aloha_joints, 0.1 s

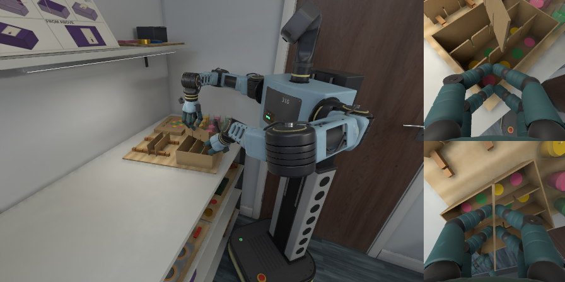R joints 86 76 -77 126 -86 98 23, 383 -285 154, 1 0 -100, -89 -45 0, 0, tips 19 -7 130, 19 6 131, -19 7 130, -19 -7 130. L joints 97 22 -109 123 -122 33 -50, 337 -131 105, 13 -70 -71, -98 -18 0, 0, tips 19 4 130, 19 -9 131, -19 -7 130, -19 7 130. Torso joints 703. Base. Camera 597 577 555, -30 -82 -48, -94 34 1
[1.685, 0.386, -1.901, 2.153, -2.132, 0.577, -0.877, 0.00, 0.019, 0.004, 0.130, 0.019, -0.009, 0.131, -0.019, -0.007, 0.130, -0.019, 0.007, 0.130, 1.497, 1.323, -1.343, 2.193, -1.504, 1.706, 0.400, 0.00, 0.019, -0.007, 0.130, 0.019, 0.006, 0.131, -0.019, 0.007, 0.130, -0.019, -0.007, 0.130, 0.703, 0.000, 0.000, 0.000]

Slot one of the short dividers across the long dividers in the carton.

[1.682, 0.385, -1.901, 2.150, -2.135, 0.576, -0.876, 0.00, 0.019, 0.002, 0.129, 0.019, -0.005, 0.129, -0.019, -0.003, 0.129, -0.019, 0.003, 0.129, 1.491, 1.327, -1.335, 2.252, -1.494, 1.703, 0.300, 0.00, 0.019, 0.001, 0.126, 0.019, -0.008, 0.124, -0.019, -0.008, 0.123, -0.019, 0.007, 0.123, 0.703, 0.000, 0.000, 0.000]
